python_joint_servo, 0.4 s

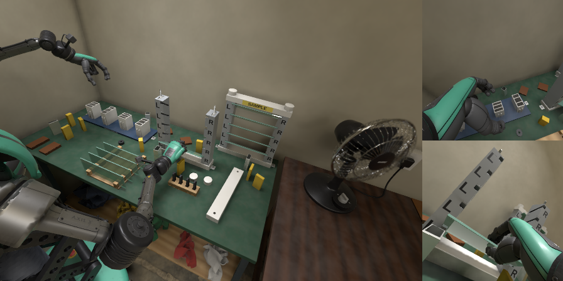R joints 44 40 -71 88 -61 -40 118, 634 -118 83, 78 16 -60, 59 12 80, 0, tips 16 37 124, 24 51 125, 6 53 125, -11 43 56, -22 42 51. L joints 48 79 -26 117 73 -66 63, 518 300 319, 15 -42 -89, -94 -34 0, 65, tips 15 -6 124, 24 -86 125, 6 -87 125, -10 -41 66, -22 -39 59. Torso joints 254. Base. Camera 121 -642 721, 65 45 -62, 63 -77 10
right.servo_j([0.772, 0.695, -1.241, 1.534, -1.069, -0.690, 2.064])
right.gripper.move(0.000)
right.move_thumb(0.016, 0.037, 0.124)
right.move_index(0.024, 0.051, 0.125)
right.move_middle(0.006, 0.053, 0.125)
right.move_ring(-0.011, 0.043, 0.056)
right.move_little(-0.022, 0.042, 0.051)
left.servo_j([0.834, 1.382, -0.454, 2.044, 1.274, -1.158, 1.096])
left.gripper.move(0.065)
left.move_thumb(0.015, -0.006, 0.124)
left.move_index(0.024, -0.086, 0.125)
left.move_middle(0.006, -0.087, 0.125)
left.move_ring(-0.010, -0.041, 0.066)
left.move_little(-0.022, -0.039, 0.059)
torso.move(0.254)
base.move(0.000, 0.000, 0.000)

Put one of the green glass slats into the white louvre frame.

right.servo_j([0.808, 0.645, -1.244, 1.457, -0.960, -0.629, 1.987])
right.move_thumb(0.019, 0.056, 0.117)
right.move_index(0.021, 0.041, 0.121)
right.move_middle(0.005, 0.045, 0.121)
right.move_little(-0.022, 0.042, 0.050)
left.servo_j([0.834, 1.382, -0.454, 2.044, 1.274, -1.159, 1.097])
left.gripper.move(0.066)
left.move_index(0.024, -0.087, 0.125)
left.move_middle(0.006, -0.088, 0.125)
left.move_little(-0.021, -0.039, 0.059)
